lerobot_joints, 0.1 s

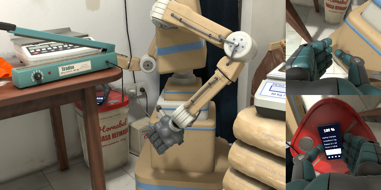R joints 32 -1 86 -1 -107 13, 544 -168 477, 0 -2 -100, 100 -7 0, 65, tips 0 -46 180, 43 44 183, 14 44 183, -14 44 183, -43 44 183. L joints -57 37 111 106 -38 -11, 80 308 443, 44 -54 -72, -66 -74 14, 7, tips 0 18 180, 43 -15 183, 14 -15 183, -14 -15 183, -43 -15 183. Torso joints 255. Camera -139 1586 1120, 21 -92 -33, -98 -20 -5
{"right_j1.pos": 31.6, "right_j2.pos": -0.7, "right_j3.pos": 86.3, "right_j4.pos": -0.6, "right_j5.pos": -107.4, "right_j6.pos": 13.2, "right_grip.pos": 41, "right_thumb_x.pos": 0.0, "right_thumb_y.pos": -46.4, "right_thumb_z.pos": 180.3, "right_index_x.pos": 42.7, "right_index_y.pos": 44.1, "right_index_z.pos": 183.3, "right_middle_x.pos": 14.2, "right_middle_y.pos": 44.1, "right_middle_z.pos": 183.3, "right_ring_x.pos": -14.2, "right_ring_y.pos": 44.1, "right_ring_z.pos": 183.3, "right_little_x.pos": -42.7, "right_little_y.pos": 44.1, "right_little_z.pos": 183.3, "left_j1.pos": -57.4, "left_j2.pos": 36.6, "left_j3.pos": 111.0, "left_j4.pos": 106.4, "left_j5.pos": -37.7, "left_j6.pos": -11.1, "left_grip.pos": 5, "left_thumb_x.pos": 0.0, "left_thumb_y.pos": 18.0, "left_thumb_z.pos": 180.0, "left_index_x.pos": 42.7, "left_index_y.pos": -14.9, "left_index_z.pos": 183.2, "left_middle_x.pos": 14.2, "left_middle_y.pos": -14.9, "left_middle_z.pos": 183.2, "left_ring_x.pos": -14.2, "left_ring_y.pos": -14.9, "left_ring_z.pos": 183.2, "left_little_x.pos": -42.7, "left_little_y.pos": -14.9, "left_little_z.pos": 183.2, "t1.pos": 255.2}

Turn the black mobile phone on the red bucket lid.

{"right_j1.pos": 31.2, "right_j2.pos": -1.2, "right_j3.pos": 86.5, "right_j4.pos": -0.7, "right_j5.pos": -107.2, "right_j6.pos": 22.3, "right_grip.pos": 30, "right_thumb_x.pos": 0.0, "right_thumb_y.pos": -42.2, "right_thumb_z.pos": 179.3, "right_index_x.pos": 42.7, "right_index_y.pos": 42.1, "right_index_z.pos": 183.3, "right_middle_x.pos": 14.2, "right_middle_y.pos": 42.1, "right_middle_z.pos": 183.3, "right_ring_x.pos": -14.2, "right_ring_y.pos": 42.1, "right_ring_z.pos": 183.3, "right_little_x.pos": -42.7, "right_little_y.pos": 42.1, "right_little_z.pos": 183.3, "left_j1.pos": -57.4, "left_j2.pos": 36.6, "left_j3.pos": 111.1, "left_j4.pos": 106.5, "left_j5.pos": -37.7, "left_j6.pos": -11.0, "left_grip.pos": 5, "left_thumb_x.pos": 0.0, "left_thumb_y.pos": 18.3, "left_thumb_z.pos": 179.8, "left_index_x.pos": 42.7, "left_index_y.pos": -14.8, "left_index_z.pos": 183.6, "left_middle_x.pos": 14.2, "left_middle_y.pos": -14.8, "left_middle_z.pos": 183.6, "left_ring_x.pos": -14.2, "left_ring_y.pos": -14.8, "left_ring_z.pos": 183.6, "left_little_x.pos": -42.7, "left_little_y.pos": -14.8, "left_little_z.pos": 183.6, "t1.pos": 255.1}
